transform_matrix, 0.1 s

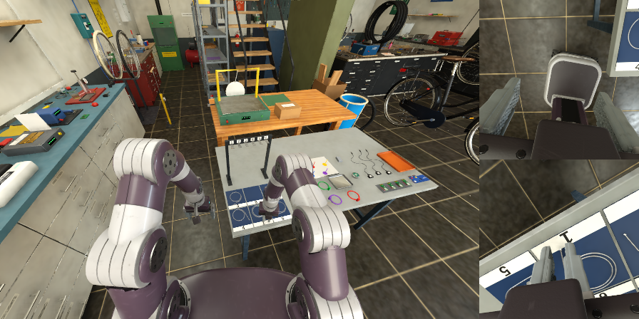R 423 -154 40, -3 0 -100, 14 99 -1, 16. L 380 162 171, 0 0 -100, 0 -100 0, 94. Base. Camera 25 -2 856, 73 -2 -69, -2 -100 0
right matrix: -0.989 0.143 -0.026 0.423 0.143 0.990 -0.002 -0.154 0.025 -0.005 -1.000 0.040; gripper: 0.016
left matrix: 1.000 0.000 -0.001 0.380 0.000 -1.000 -0.001 0.162 -0.001 0.001 -1.000 0.171; gripper: 0.094
base: 0.000 0.000 0.000

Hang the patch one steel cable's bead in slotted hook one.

right matrix: -0.988 0.152 -0.027 0.422 0.152 0.988 -0.001 -0.153 0.026 -0.006 -1.000 0.019
